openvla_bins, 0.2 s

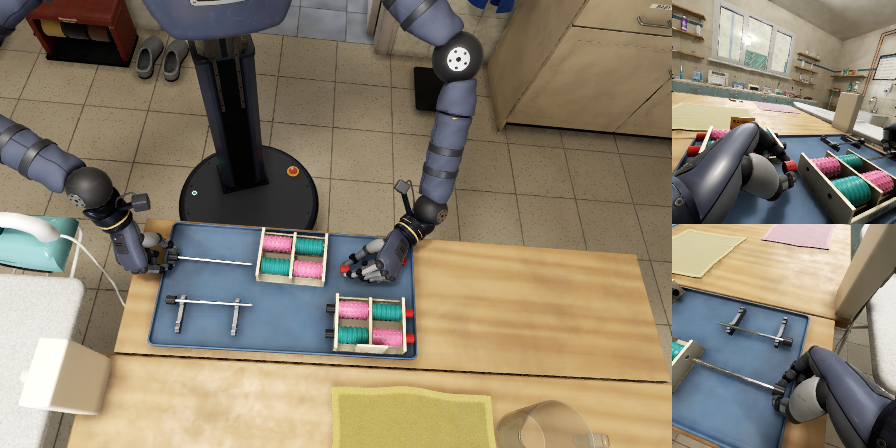R -344 69 940, 42 14 90, -10 99 -11, 5, tips 15 32 124, 16 59 126, 7 45 63, -10 43 56, -22 42 51. L 25 96 953, -88 35 33, 2 -66 75, 5, tips 15 -32 124, 16 -59 125, 7 -45 63, -10 -43 56, -22 -42 51. Camera 937, 10 -44 -89

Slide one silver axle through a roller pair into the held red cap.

131 128 128 128 128 128 0 128 128 128 128 128 128 128 128 128 128 128 128 128 128 128 128 128 128 128 128 128 0 128 128 128 128 128 128 128 128 128 128 128 128 128 128 128
